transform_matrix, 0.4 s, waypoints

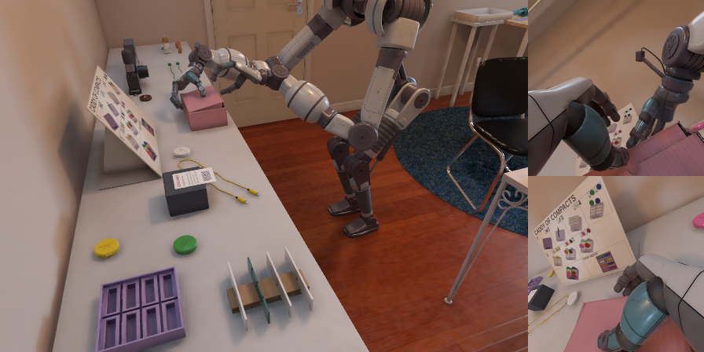R 875 -1 911, -15 88 -45, 97 4 -25, 79, tips 24 8 154, 30 108 155, 6 108 155. L 748 -2 956, 89 5 -46, -46 -1 -89, 51, tips 22 -23 153, 30 -93 155, 5 -95 154. Base. Camera 981 1407 1448, -23 -79 -56, -95 30 -2
right matrix: 0.200 0.969 -0.147 0.875 0.472 0.036 0.881 -0.001 0.858 -0.246 -0.450 0.911; gripper: 0.079; thumb: 0.024 0.008 0.154; index: 0.030 0.108 0.155; middle: 0.006 0.108 0.155
left matrix: 0.050 -0.460 0.887 0.748 -0.999 -0.014 0.049 -0.002 -0.010 -0.888 -0.460 0.956; gripper: 0.051; thumb: 0.022 -0.023 0.153; index: 0.030 -0.093 0.155; middle: 0.005 -0.095 0.154
base: 0.000 0.000 0.000

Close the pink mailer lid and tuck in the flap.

right matrix: 0.094 0.991 -0.100 0.872 0.479 0.044 0.877 -0.002 0.873 -0.130 -0.470 0.904; gripper: 0.084; thumb: 0.018 0.004 0.153; index: 0.029 0.108 0.154
left matrix: 0.049 -0.498 0.866 0.718 -0.999 -0.021 0.045 0.003 -0.004 -0.867 -0.499 0.976; gripper: 0.050; thumb: 0.022 -0.023 0.154; middle: 0.005 -0.093 0.155
